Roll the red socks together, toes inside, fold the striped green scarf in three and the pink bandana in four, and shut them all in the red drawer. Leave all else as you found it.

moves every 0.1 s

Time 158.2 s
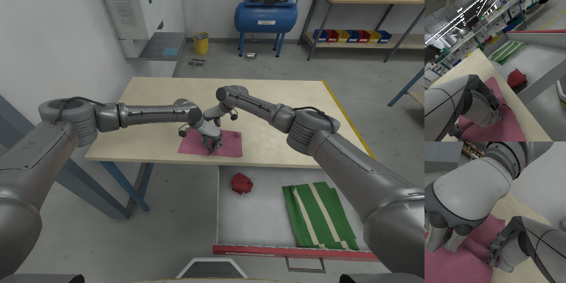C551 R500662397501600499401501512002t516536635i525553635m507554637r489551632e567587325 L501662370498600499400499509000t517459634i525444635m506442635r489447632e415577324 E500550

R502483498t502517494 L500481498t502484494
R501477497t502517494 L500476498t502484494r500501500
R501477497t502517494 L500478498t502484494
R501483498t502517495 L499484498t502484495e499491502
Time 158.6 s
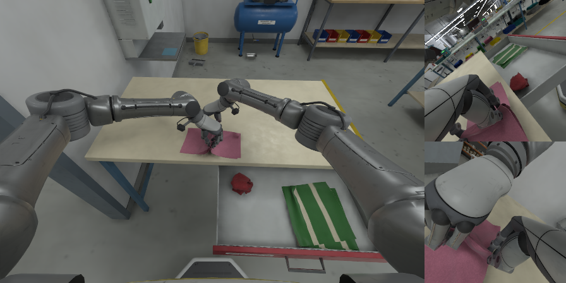C551 R501653397501600499401501512002t516536635i525553635m507554637r489551632e572584325 L500653369498600499400498509000t517459634i525444635m506442635r489447632e412572325 E500550

R500490499t502517495 L499491499t502484495e501494502
Rt502517495 Lt502484495
Rt502517495 Lt502484494
Rt502517495 Lt502484494
R501499498t502517495 L501499498t502484494
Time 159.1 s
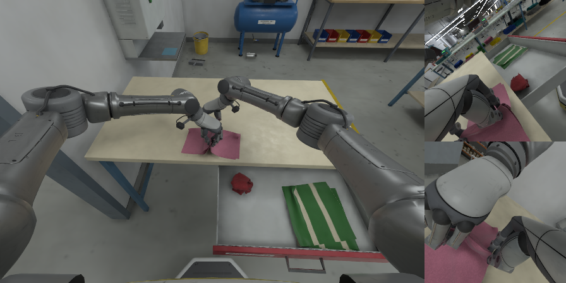C551 R501652397501600499401501512002t516535635i525553635m507554637r489551632e573583325 L500652369498600499400499509000t517459634i525444635m506441635r489447632e411570325 E500550

Rt502517495 Lt502484495
Rt502517495 Lt502484495
Rt502517495 L500500498t502484495
Rt502517495 Lt502484494
Rt502517494 Lt502484494
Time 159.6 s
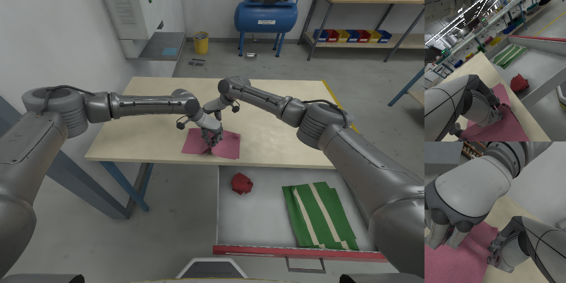C551 R501652397501600499401501512002t516535635i525553635m507554637r489551632e573583325 L500652369498600499400499509000t517459635i525443635m506441635r489447632e411570325 E500550

Rt502517494 Lt502484494
Rt502517495 Lt502484495
Rt502517495 Lt502484495
R500497498t502517495 L500498499t502484495
R500492498t502517495 L500492498t502484494m500505498
R500484498t502517495 L501484498t502484494i498510497
R500473497t502517495 L501474497501500499500t502484494
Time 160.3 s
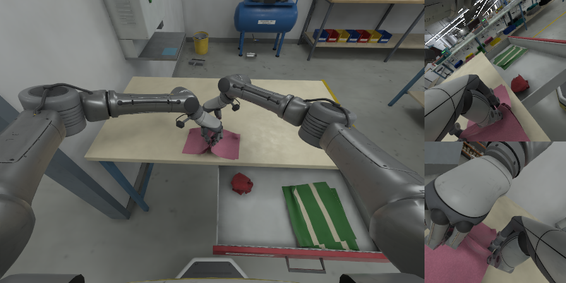C551 R501649396501600499401501512002t516535635i525553635m507554637r489551632e574581326 L501649369498600499400498509000t517459635i525443636m507441635r489447632e411568325 E500550

R500464496t502517495 L501464496t502484494
R500456494t502517495e511478505 L500456494t502484494e494475500
R498451491501500501500t502517495e513475504 L499452492t502483494e492471501
R495455487t502517495 L496455488500500500500t502483494e489474498
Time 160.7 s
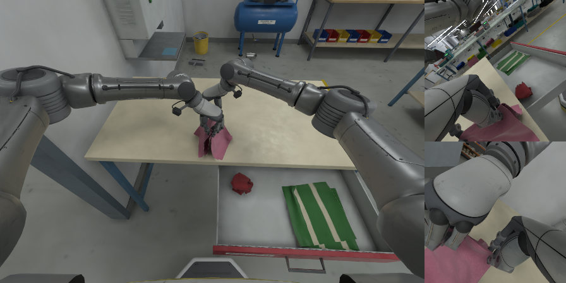C551 R500631394501600500401500512002t516535635i525553635m507554637r489551632e581572327 L501631367499600500400499509000t517460635i525444636m507442635r489447632e406557325 E500550

R489462484t502517494 L490462484t502483494e483478494
R479472483t502517494 L479473483t502483494e476486489
R468481484t502517495 L469482485t502483494e471490486
R457490487t502517495 L458492487t502483494e468494482
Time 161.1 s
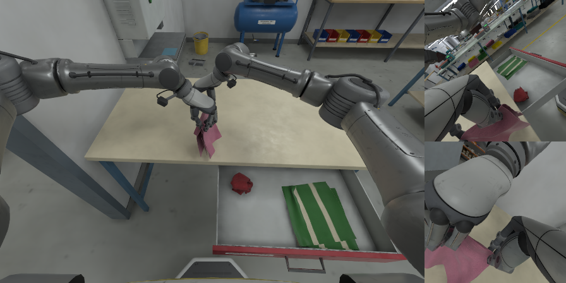C551 R491618388500600500401500512002t516535635i525553635m507554637r489551632e581566329 L492618361499600500400499509000t517459635i525444636m507442635r489448632e394549320 E500550

R451497489t502517495 L452497489t502483494e466499479
R449499491t502517495 L449499491t502483494e467499476
R450499490t502517495 L450500491t502483494e470498476
R453499490t502517495 L453499491t502483494e473497476
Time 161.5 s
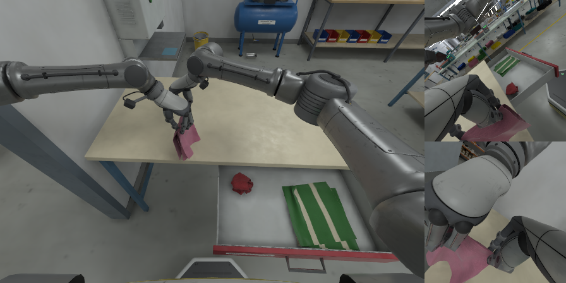C551 R469617384501600499401501512002t516535635i525553635m507554637r489551632e565565331 L470617357500600500400500509000t517459635i525444636m507442635r489448632e379547308 E500550

R456499491t502517495 L456499492t502483494e477497478
R463498493t502517495 L463499493t502483494
R472499494t502517495 L471499494t502483494
R486500496t502517495 L485500496t502483494r500501500
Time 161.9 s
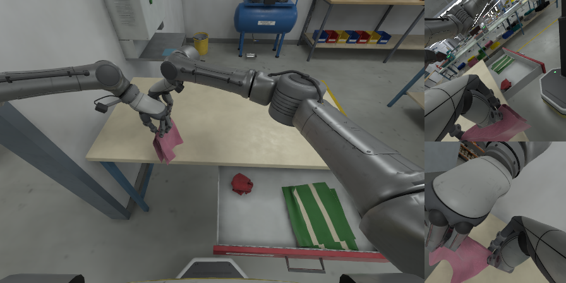C551 R453619382501600499401501512002t516535635i525553635m507554637r489551632e550565331 L453618354500600500400500509000t517459635i525444636m507442635r489448632e370546299 E500550

Rt502517495 Lt502483494
Rt502517495 Lt502483494
Rt502517495 Lt502483494
Rt502517495 Lt502483494
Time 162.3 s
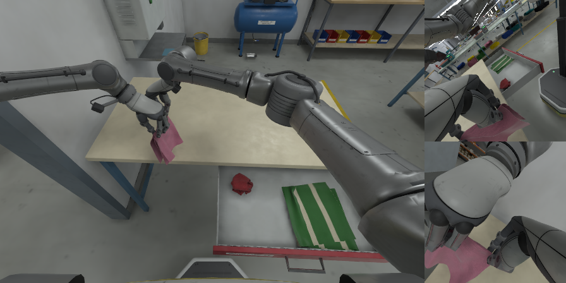C551 R451618382500600500401500512002t516535635i525553635m507554637r489551632e549565330 L452618354500600500400500509000t517459635i525444636m507442635r489448632e369546298 E500550

Rt502517495 Lt502483494
R500498498t502517495 L500499499t502483494
Rt502517495 Lt502483494
Rt502517494 Lt502483494
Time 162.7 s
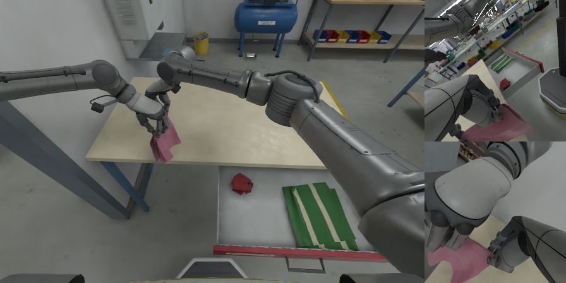C551 R451618381500600500401500512002t516536635i525553635m507554637r489551632e549565330 L452618354500600500400500509000t517459635i525444636m507442635r489448632e370546298 E500550

Rt502517494 Lt502483494
Rt502517495 Lt502483494
Rt502517495 Lt502483494
Rt502517495 Lt502483494 B497498500
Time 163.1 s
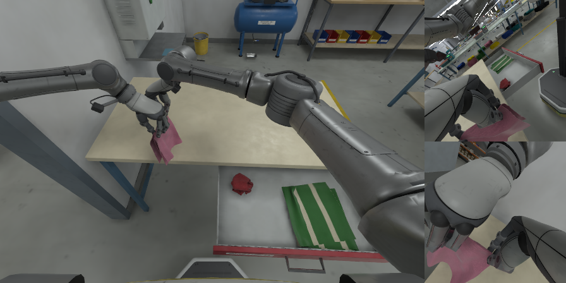C551 R451618381500600500401500512002t516535635i525553635m507554637r489551632e549565330 L452618354500600500400500509000t517459635i525444636m507442635r489448632e369546298 E500550

Rt502517495 Lt502483494 B489494500
Rt502517495 Lt502483494 B477488500
Rt502517495 L503496495501500500500t502483494 B466482500
Rt502517495 Lt502483494 B458477500
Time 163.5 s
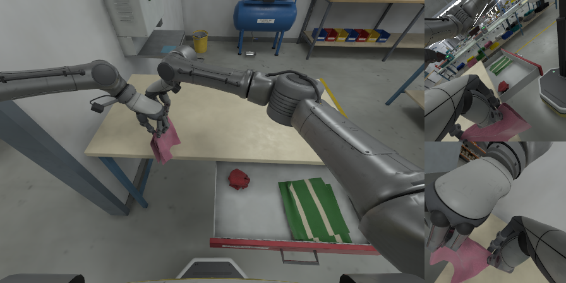C552 R452619380500600500401501512002t516535635i525553635m507554637r489551632e551565329 L453619353500600499400500509000t517459635i525444636m507442635r489448632e370546296 E500550

Rt502517495 Lt502483494 B451473499
Rt502517495 Lt502483494 B447471499
Rt502517495 Lt502483494 B446470500
Rt502517495 Lt502483494 B447471500
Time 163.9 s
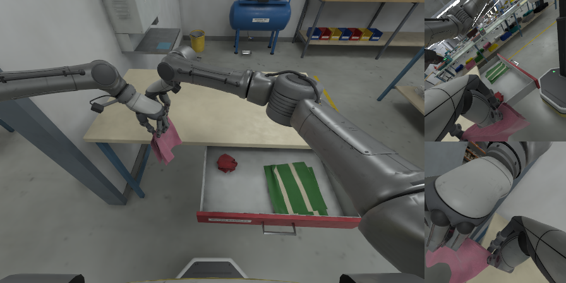C551 R451618381500600500401500512002t516535635i525553635m507554637r489551632e549565331 L452618354500600500400500509000t517459635i525444636m507442635r489448632e369546298 E500550

Rt502517495 Lt502483494 B449473500
Rt502517495 Lt502483494 B454475499
Rt502517495 Lt502483494 B462479499
Rt502517495 Lt502483494 B472485500
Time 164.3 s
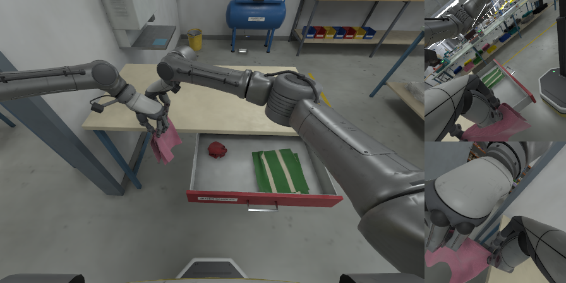C551 R451618382500600500401500512002t516536635i525553635m507554637r489551632e548566332 L452618355500600500400500509000t517459635i525444636m507442635r489448632e369546300 E500550

Rt502517495 Lt502483494 B483491500
Rt502517495 Lt502483494
Rt502517495 Lt502483494
Rt502517495 Lt502483494
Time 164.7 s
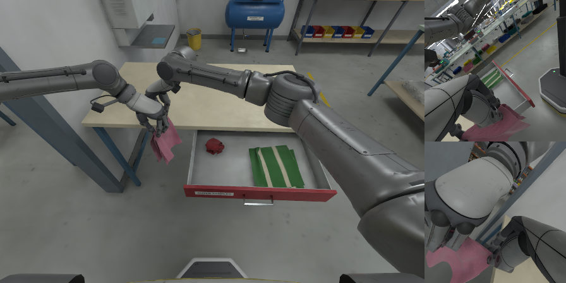C551 R451619382500600500401500512002t516536635i525553635m507554637r489551632e548566331 L452619355500600500400500509000t517459635i525444636m507442635r489448632e369547299 E500550

Rt502517495 Lt502483494
Rt502517494 Lt502483494
Rt502517494 Lt502483494
Rt502517495 Lt502483494
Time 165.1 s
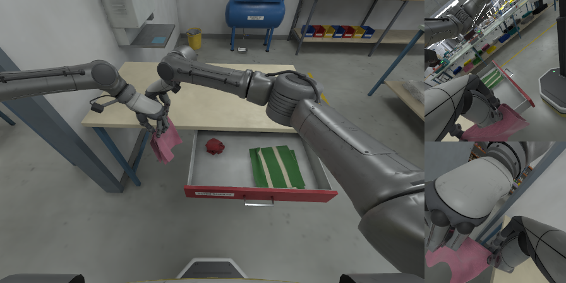C551 R451618381500600500401500512002t516536635i525553635m507554637r489551632e549565331 L452618354500600500400500509000t517459635i525444636m507442635r489448632e369546298 E500550

Rt502517495 Lt502483494
Rt502517495 Lt502483494
Rt502517495 Lt502483494
Rt502517495 Lt502483494
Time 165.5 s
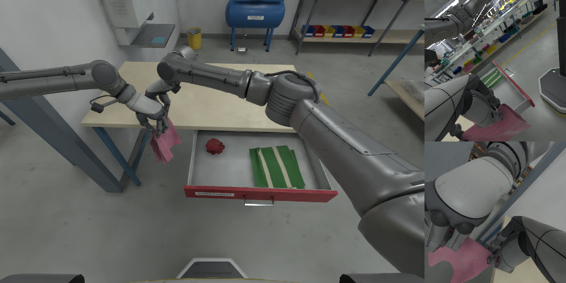C551 R451618381500600500401500512002t516535635i525553635m507554637r489551632e549565330 L452618354500600500400500509000t517459635i525444636m507442635r489448632e369546298 E500550

Rt502517495 Lt502483494
Rt502517495 Lt502483494
Rt502517495 Lt502483494
Rt502517495 Lt502483494
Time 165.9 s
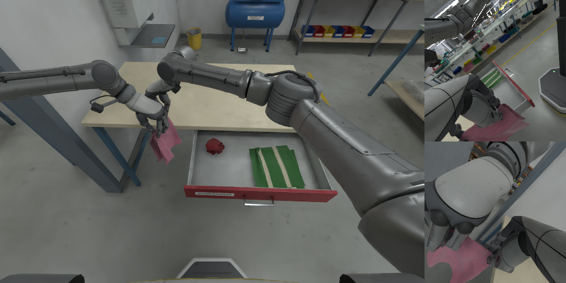C551 R451618382500600500401500512002t516535635i525553635m507554637r489551632e549565330 L452618354500600500400500509000t517459635i525444636m507442635r489448632e369546298 E500550

R502503497t502517495 L501503497t502483494
R502509495t502517495 L502509495t502483494
R503519492t502517495 L504519492t502483494
R505529489t502517495 L505529489t502483494
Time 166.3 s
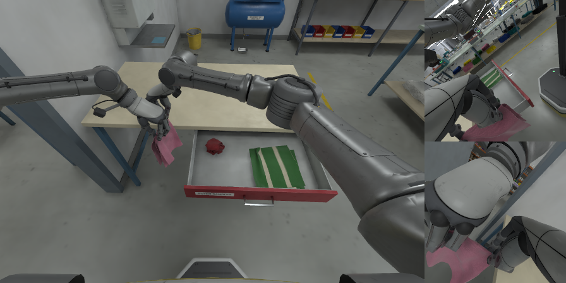C551 R452623380500600500401500512002t516536635i525553635m507554637r489551632e550569330 L453623353500600500400500509000t517459635i525444636m507442635r489448632e369549298 E500550

R510536488t502517495 L509536488t502483494
R516539487t502517495 L515539488t502483494e509521509
R524538489500499501500t502517495 L524538489t502483494
R532535492t502517495 L533534491t502483494
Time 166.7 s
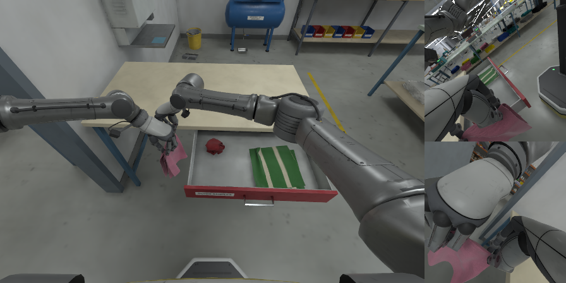C551 R458640375500600500401500512002t516536635i525553635m507554637r489551632e558579328 L459640348500600499400500509000t517459635i525444636m507442635r489448632e372557301 E500550

R539531494t502517495e530517494 L540531494t502483494
R544528496t502517495e534514493 L544528496t502483494
R546526497500500501500t502517495e535514491 L546525497501500501500t502483494
R547525497500500502500t502517495 L547524497t502483494
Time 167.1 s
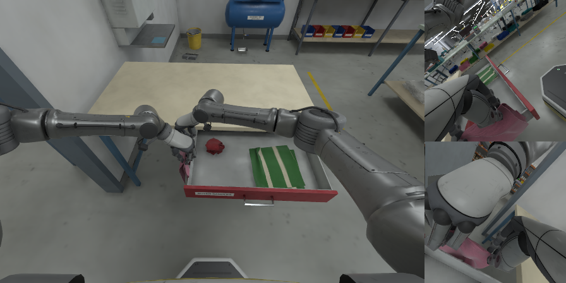C551 R476653374499600500401499511002t516536635i525553635m507554637r489551632e573586324 L476653346499600499400499510000t517459635i525444636m507442635r489448632e384568310 E500550

R547523497500500502500t502517494 L549523497501500502500t502483494
R548523497500500503500t502517494 L549523496501500503500t502483494
R547524497500500504500t502517495 L547524497502500504500t502483494
R545527497500500504500t502517495 L545527497502499504500t502483494e545524514
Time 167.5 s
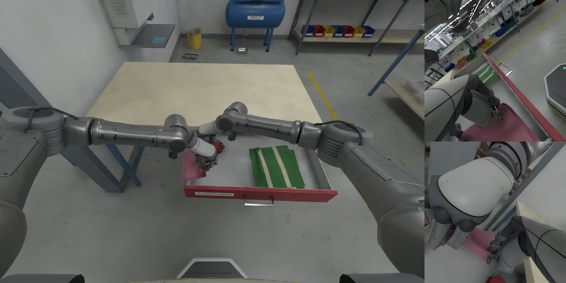C551 R494663373495600501401495512002t516536635i525553635m507554637r489551632e589593317 L494663346495600500401495510000t517459635i525444636m507442635r489448632e401579318 E500550

R541530498501500504500t502517495 L542529497501499504500t502483494
R537532497501500505500t502517495 L538531497501500505500t502483494
R532531497500500505500t502517495 L533531498502500505500t502483494
R529529498500500504500t502517495 L529529498502500505500t502483494
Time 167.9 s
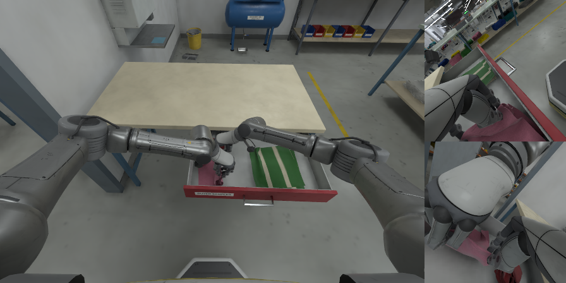C551 R512678372486599502402486511002t516536635i525553635m507554637r489551632e597601309 L513678345487599501401487509000t517460635i525444636m507442635r489448632e420589321 E500550

R524526498500500503500t502517495 L525526498501500504500t502483494
R521523498501500503500t502517495m499492496 L522523498501500503500t502483494
R517519498501500503500t502517495 L518519499501500503500t502483494
R514515498t502517495e495507497 L514515499t502483494
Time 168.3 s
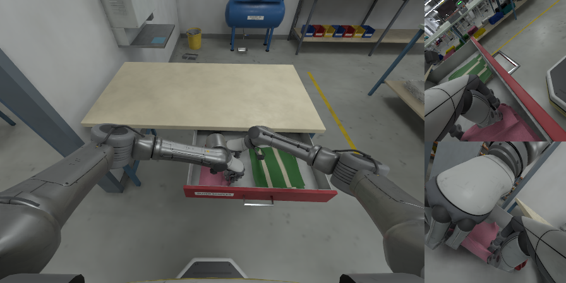C551 R521688372481598502402481511002t516536635i525553635m506554637r489551632e598607303 L522688344482598501402482510000t517460635i525444636m507442635r489448632e434596320 E500550

R508509499t502517495e495503500 L509509499501500501500t502483494
R502502499500500500500t502517494e496502501 Lt502483494
R500500499t502517494e496501501 Lt502483494
Rt502517494e496500502 Lt502483494
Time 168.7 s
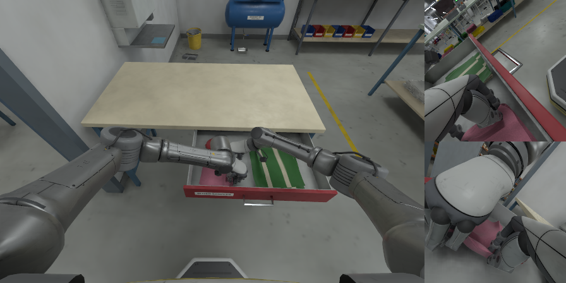C551 R524691372480598502403480511002t516535635i525553635m506554637r489551632e598608303 L525692344480598502403480510000t517459635i525444636m507442635r489448632e438598320 E500550

Rt502517495 Lt502483494
R499499499t502517495 Lt502483494
Rt502517495 Lt502483494
Rt502518495 Lt502483494
Rt502518494 Lt502483494
Rt502518494 L499499500t502483494
Rt502517494 Lt502483494
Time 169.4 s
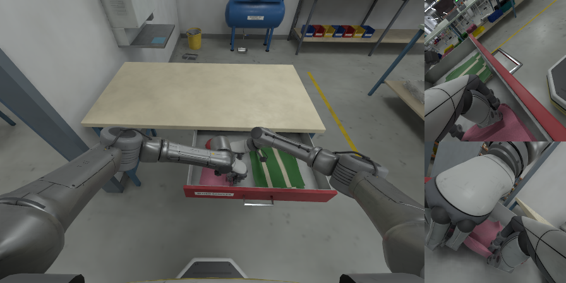C551 R524691372480598502403480511002t516535635i525553635m506553637r489551632e598608303 L525691345480598502403480510000t517459635i525444636m507442635r489448632e438597320 E500550

Rt502517494 L499499499t502483494
Rt502517495 Lt502483494
Rt502518495 Lt502483494
Rt502518495 Lt502483494
Rt502518494 Lt502483494
Rt502517494 Lt502483494
Rt502517494 Lt502483494
Rt502517494 Lt502483494
Rt502518495 Lt502483494
Rt502517495m500494496r500501500 Lt502484494
Rt501510497i499499499m500502498r500508501 Lt500492497i499501499m500498500r500493500
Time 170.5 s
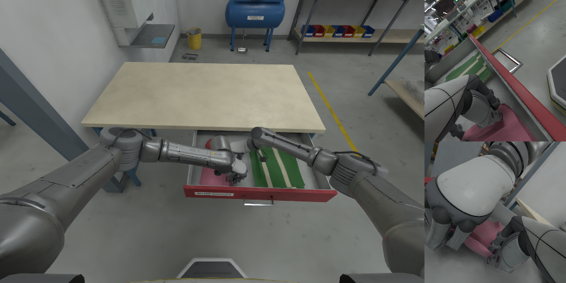C551 R524691372480598502403480511002t516535635i525553635m506553637r489551632e598608303 L525691345480598502403480510000t517459635i525444636m507442635r489448632e438597320 E500550

Rt499498499i501516502m500514499r500517501 Lt499506499i501485501m500488500r500481502
Rt498490500i501521501m500519500r500521501 Lt498514499i500486499m500483500r500480500
Rt498486500i500519500m500515499r500513499 Lt497518500i500483499m500485500r500487499
Rt498491501i499511499m500511500r500509499 Lt498512500m500492500r500491498
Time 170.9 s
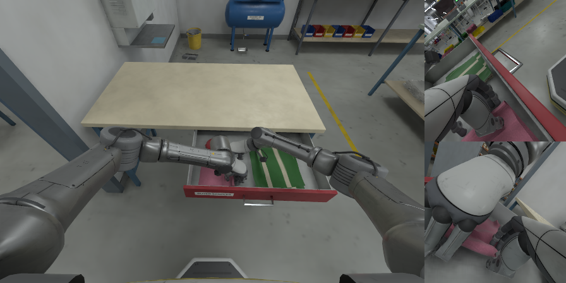C551 R524692372480598502403480511027t515528634i526572636m507571636r489571632e598608303 L525691344480598502403480510027t515471634i525430635m507426635r489429632e438597320 E500550

Rt499497500r500505499 Lt499504500
Rr500504500
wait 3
R500499499
L500499499
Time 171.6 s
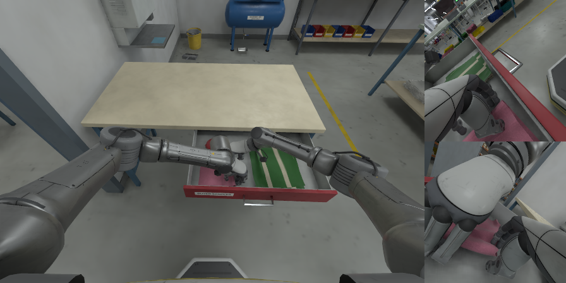C551 R524692372480598502403480511035t514525634i525577636m506576636r489576632e598608303 L525691345480598502403480510035t514475634i525424635m507423635r489423631e438597320 E500550

R501498499 L501499499
R502498499 L502498499
R506498498 L506498498
R511498498 L510498498
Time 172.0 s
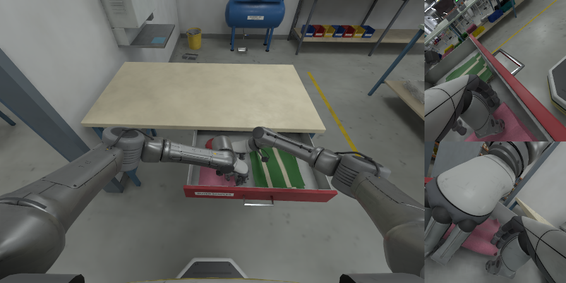C551 R527691371480598502403480511035t514525634i525577636m506576636r489576632e599608303 L527691344480598502403480510035t514475634i525424635m507423635r489423631e439598320 E500550

R515496498 L515496498
R517492498500500499500 L518492498500500498500
R516484498500500497500 L514484498500499496500
R511475498499501495500 L507475499500498495500e492490505
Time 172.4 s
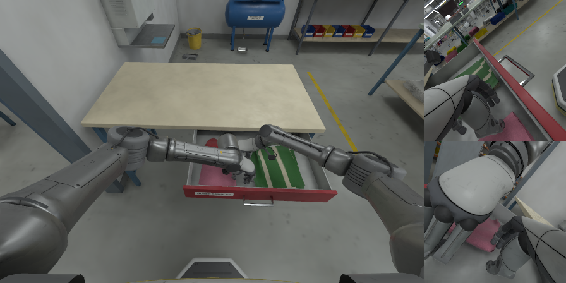C551 R533686371483599502402483512035t514525634i525577636m506576636r489576632e605605301 L534686344483599501402483509035t514475634i525424635m507423635r489423631e442597320 E500550

R507467497499504493500 L495468500500496494500e478488506
R505463496499506493500 L485464501500492493500e465490503
R506464495498509494500 L478464501500488493500
R509467494498512495500 L473467501500486494500
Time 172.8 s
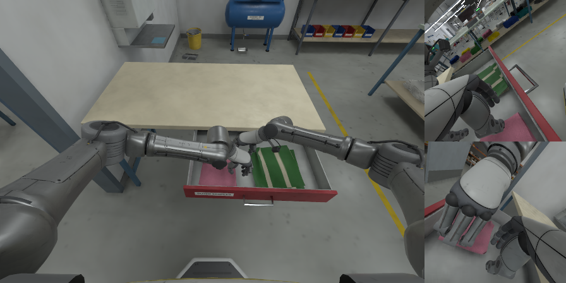C551 R538671370493600501403493523035t514525634i525577636m506576636r489576632e615593301 L528671345493600501400493495035t514475634i525424635m507423635r489423631e429593321 E500550

R512470491499513496500e523478493 L470470502500485494500
R514473489500514497500 L468472504500484495500
R516478486501515499500 L463476506500484497500
R517484481502516502500 L460480509500486498500
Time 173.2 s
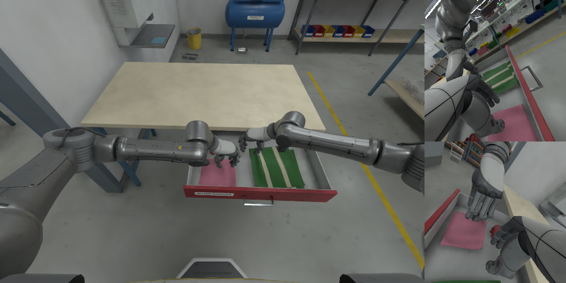C551 R545661365497600503410496544035t514525634i525577636m506576636r489576632e627586295 L514660347500600500404500472035t514475634i525424635m507423635r489423631e409594315 E500550

R519491476504518504500 L456484512500487499500
R520495473505519505500 L453487514500487500500
R521497471506519506500 L452488515500488500500
R521498471507519506500 L452488516500489500500
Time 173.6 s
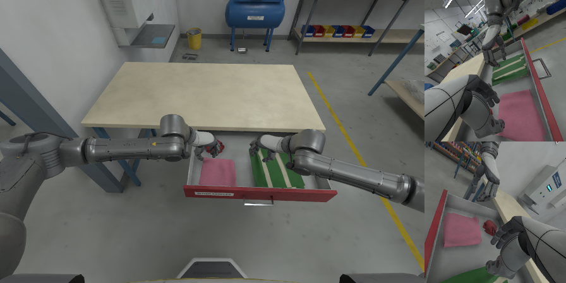C551 R553658354491599513427485566035t514525634i525577636m506576636r489576632e637594274 L493654354501600500411501454035t514475634i525424635m507423635r489423631e393591308 E500550

R522499471507519505500 L452489516500488500500
R521500470506519505500 L452489516500488501500e473484486
R521500470506519506500 L452488516500489501500e475482487
R522500471507519506500 L453489516500489500500e476483486
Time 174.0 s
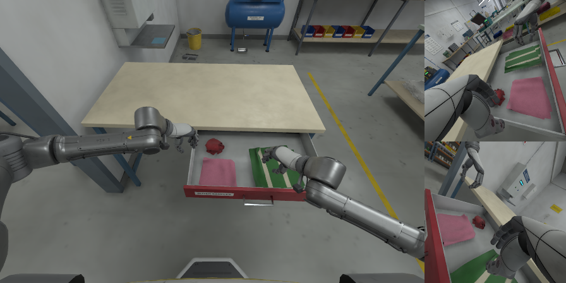C551 R562657342488596526450472582035t514525634i525577636m506576636r489576632e638608245 L473649362500600500421501439035t514475634i525424635m507423635r489423631e380584302 E500550

R522500472507519505500 L454489515500488500500
R520500474506518504500 L457489514500489501500
R517501477505516503500 L464491512500491501500
R514502482503512503500 L473494509500494500500
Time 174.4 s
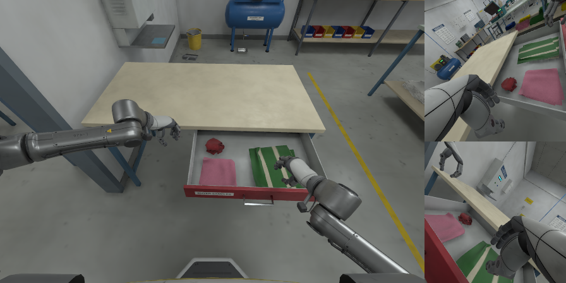C551 R570655333489592537473462588035t514525634i525577636m506576636r489576632e629619219 L455645369500600500431500428035t514475634i525424635m507423635r489423631e371578296 E500550

R508502490501507501500 L485497505500497500500
R503502497
hold
R501501499500500500500
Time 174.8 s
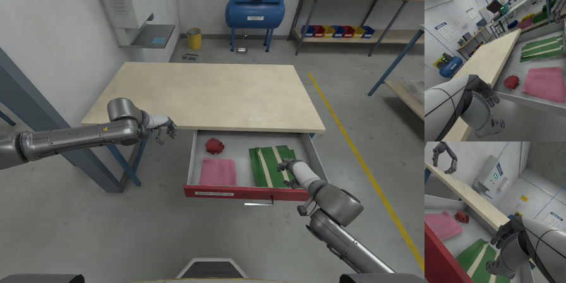C551 R571656331490592538477461589035t514525634i525577636m506576636r489576632e626621213 L453645369500600500432500427035t514475634i525424635m507423635r489423631e370577294 E500550

hold
hold
hold
L500499499
R500500500 L501499499
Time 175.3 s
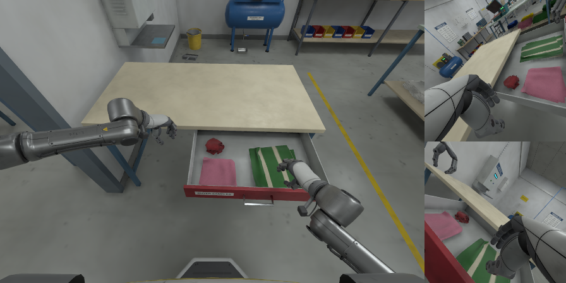C551 R572656331490592538477461589035t514525634i525577636m506576636r489576632e626621213 L453645369500600500432500427035t514475634i525424635m507423635r489423631e370577295 E500550

R500500500
hold
hold
R501501496502502500500t500503500i500497500m500497500r500497500
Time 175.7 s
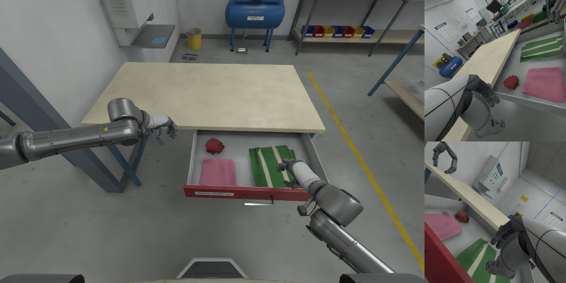C551 R572656331490592538477461589035t514525634i525577636m506576636r489576632e626621213 L453644369500600500432500427035t514475634i525424635m507423635r489423631e370577295 E500550

R502503491503504500500t500502500m500498500r500495500
R503505484505507501500t500506499i500497499m500498499
R504507479507510501500t500501500i500498500m500498500r500499500
R505510474509513501500t500501500m500499500r500500499
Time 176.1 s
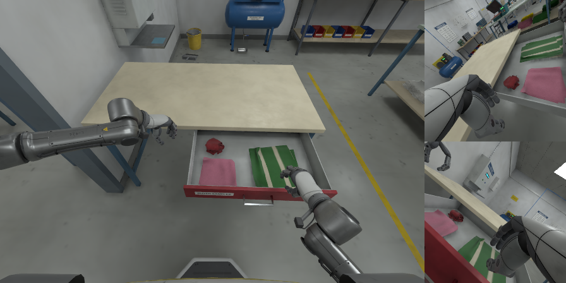C551 R573658326493589545486455588028t515529634i525573635m506574635r489572632e613627200 L453644369500600500432500427035t514475634i525424635m507423635r489423631e370577294 E500550

R505515471510514501500t500505499i500496500m500498500
R504523472510512500500t500501500i500499500
R503531477509509500500t500502500i500498500r500500501
R502538484508505500500t500506499i500496499m500498499
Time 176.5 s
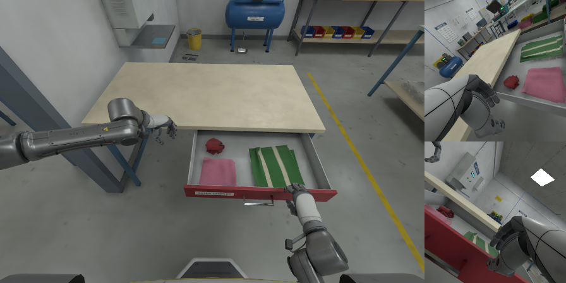C551 R576668315501582558502442582024t515531634i525571635m506572635r489572631e576633180 L453644370500600500432500427035t514475634i525424635m507423635r489423631e370577295 E500550

R501542492507502500500t500499500i500501500m500499500
R501539504505501500500i500501500
R501532516503501500500
R502522527
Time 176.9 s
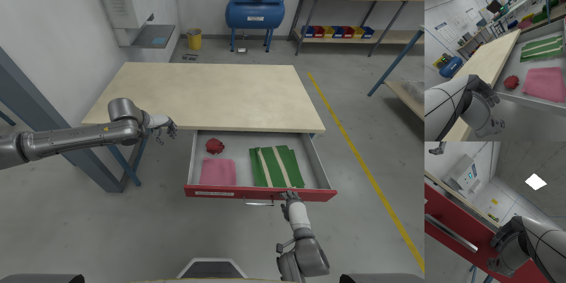C551 R576685318503576565504435576021t515530634i525571635m506565633r489572632e556638186 L453644370500600500432500427035t514475634i525424635m507423635r489423631e370577295 E500550

R502512535
R503506543m500509503 L501500500
R503502547m500510503
R503500551m501511504
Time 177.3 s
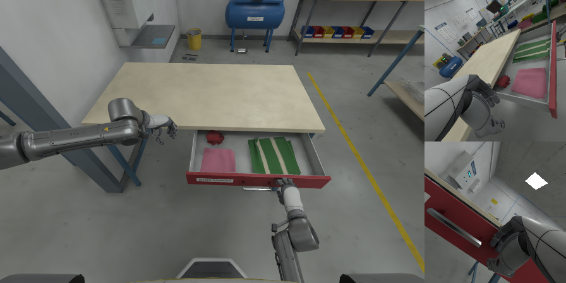C551 R577688336503576565504435576022t515530634i525571635m506565633r489572632e557644202 L453645370500600500432500427035t514475634i525424635m507423635r489423631e370577295 E500550

R503499554m501512504
R503499556m501513504
R503498557m501513504
R503498557
